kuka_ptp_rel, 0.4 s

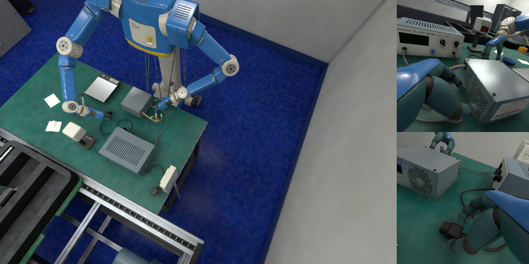R joints 52 35 -75 51 124 -69 -74, 507 -141 31, -43 2 -90, 5 100 0, 46, tips 15 16 124, 21 77 125, 4 77 125. L joints -12 59 -48 116 137 0 -41, 313 110 64, -5 -82 -57, -100 6 0, 19, tips 15 -23 125, 15 -71 126, 6 -43 75. Torso joints 663. Base. Camera 881 613 1297, -37 -12 -92, -40 92 5

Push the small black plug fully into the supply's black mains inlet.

R: PTP_REL {A1 -0.27, A2 -0.75, A3 0.12, A4 -1.36, A5 -0.09, A6 -0.18, A7 -0.77}
R: GRIP(39.7)
R: SET_thumb({thumb_x 0.2, thumb_y 4.2, thumb_z -0.2})
R: SET_index({index_x 0.2, index_y -5.3, index_z 0.3})
R: SET_middle({middle_x 0.0, middle_y -4.4, middle_z 0.7})
L: GRIP(19.5)
